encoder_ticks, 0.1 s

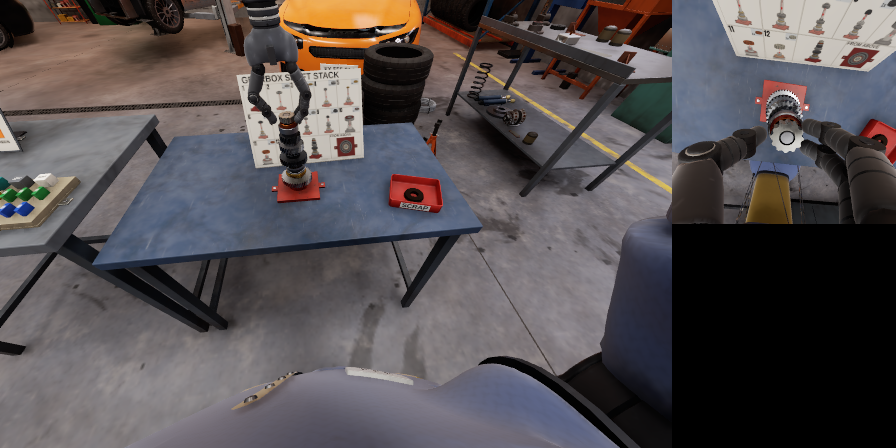R joints 148 -3 -140 97 -33 52 -88, 732 90 254, 0 -3 -100, 14 -99 3, 44, tips 0 -34 176, 15 32 178, -15 32 178. Torso joints 494. Base. Camera 131 -6 525, 63 -4 -77, -6 -100 0
3731,2015,451,3155,1675,2637,1042,44,0,-34,176,15,32,178,-15,32,178,494,0,0,2048

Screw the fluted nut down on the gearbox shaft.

3758,1995,409,3170,1762,2634,778,41,0,-31,176,15,30,178,-15,29,178,494,0,0,2048
